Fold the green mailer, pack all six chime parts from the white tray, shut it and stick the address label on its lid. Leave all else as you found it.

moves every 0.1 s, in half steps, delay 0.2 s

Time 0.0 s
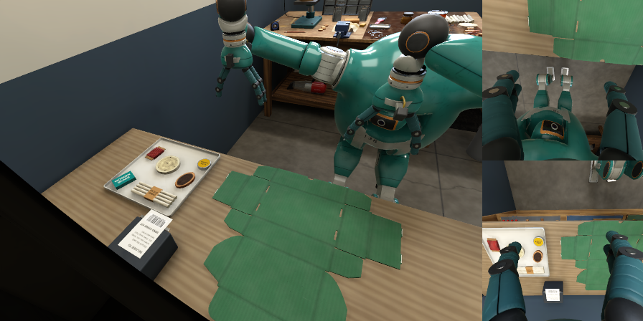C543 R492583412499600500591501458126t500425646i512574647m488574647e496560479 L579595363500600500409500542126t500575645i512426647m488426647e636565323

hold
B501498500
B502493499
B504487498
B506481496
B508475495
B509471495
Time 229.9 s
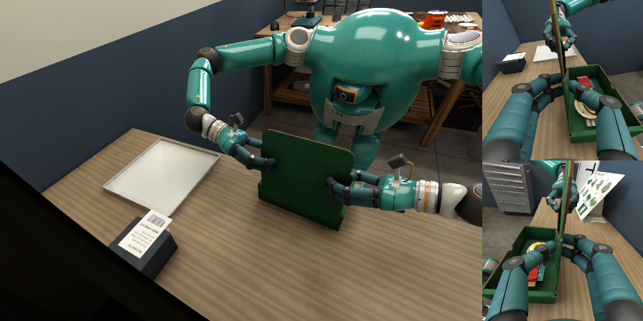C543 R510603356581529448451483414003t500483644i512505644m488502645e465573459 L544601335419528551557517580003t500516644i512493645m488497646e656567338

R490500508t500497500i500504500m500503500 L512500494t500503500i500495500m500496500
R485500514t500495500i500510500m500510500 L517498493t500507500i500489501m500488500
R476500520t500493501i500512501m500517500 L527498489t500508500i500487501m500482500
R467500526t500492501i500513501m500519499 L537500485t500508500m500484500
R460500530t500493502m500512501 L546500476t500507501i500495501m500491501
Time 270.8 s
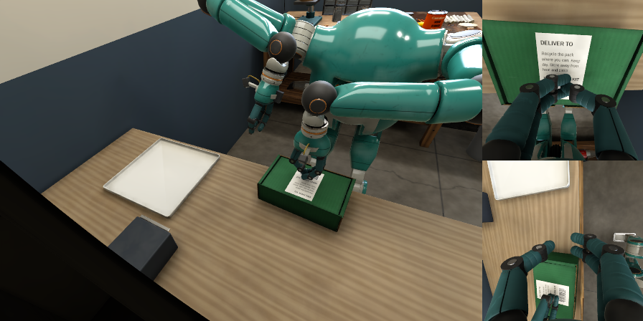C543 R502604398465593488544528585023t500479645i512520646m488520646e476527460 L536622362500600500415500552000t500505640i512504642m488504643e610562348

L500514500
L500512500t500486492i500511494m500512493
Lt500481489i500515491m500515490
hold
hold
hold
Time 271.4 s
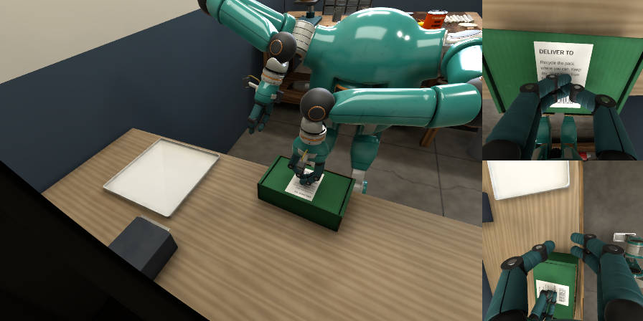C543 R502604398465593488544528585023t500479645i512520646m488520646e476527460 L535624361499600500415500552000t500505640i512505642m488504642e609564348

Rt500490500i500509500m500509500 L500490500t500485491i500511494m500511493
Rt500487500i500513500m500513500 L501468498t500502499i500492501m500493500
L505450496t500521504i500473504m500473504
L517450493t500528505i500467504m500467504
L535456485
L549464478t500514502i500482501m500482501
L560468473
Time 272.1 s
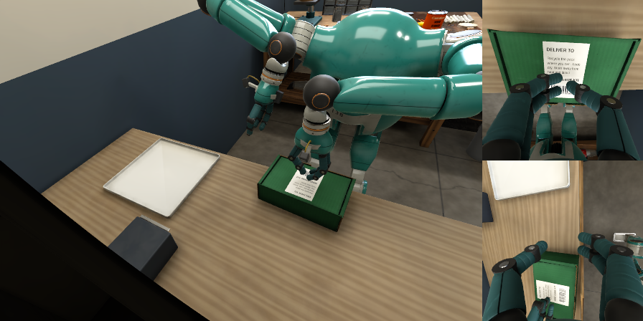C543 R502604398465593488544528585048t500467645i512532647m488532646e476527460 L537616360500600500415500552018t500520644i512485646m488485646e611559347

L568468469
L570468469
L571468471e569480485
L569468470e570478490
L569468467
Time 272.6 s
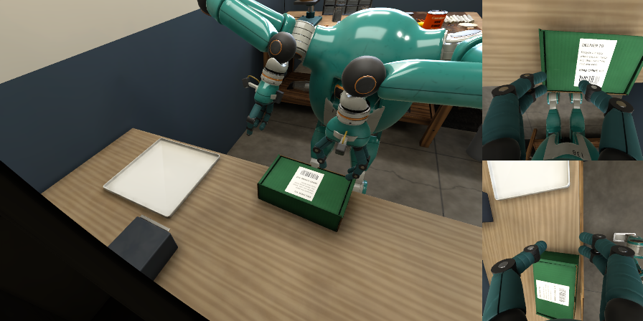C543 R502604398465593488544528585049t500466645i512533647m488533646e476527460 L554606352499600500415500552049t500534646i512468647m488467647e628555342

L569468467
L565472472
L540484484
hold
L500500500
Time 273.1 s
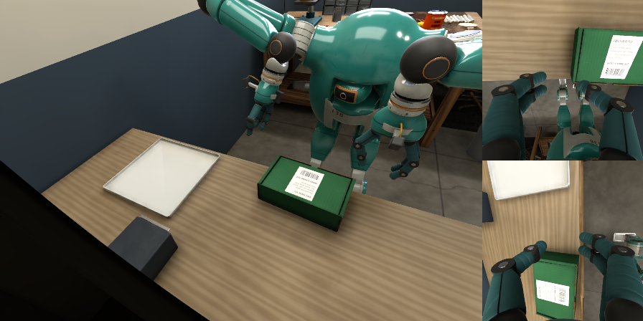C543 R502604398465593488544528585049t500466645i512533647m488533646e476527460 L573597344500600500415500552049t500534646i512467647m488467647e647550340

hold
hold
hold
hold
hold
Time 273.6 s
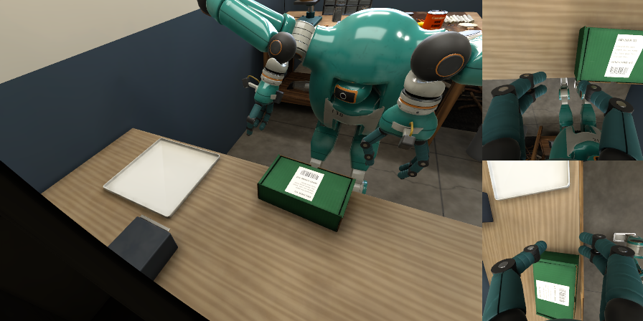C543 R502604398465593488544528585049t500466645i512533647m488533646e476527460 L574597343500600500415500552049t500534646i512467647m488467647e648550340

hold
hold
hold
hold
hold
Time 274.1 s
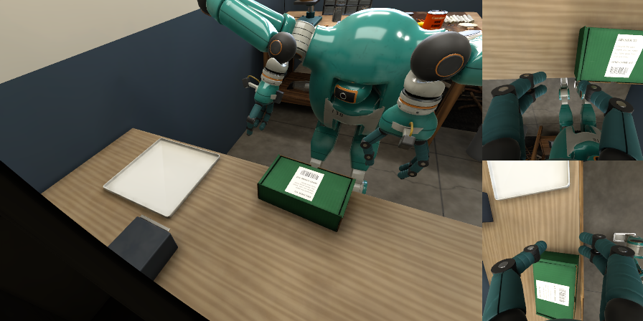C543 R502604398465593488544528585049t500466645i512533647m488533646e476527460 L574597343500600500415500552049t500534646i512467647m488467647e648550340

done
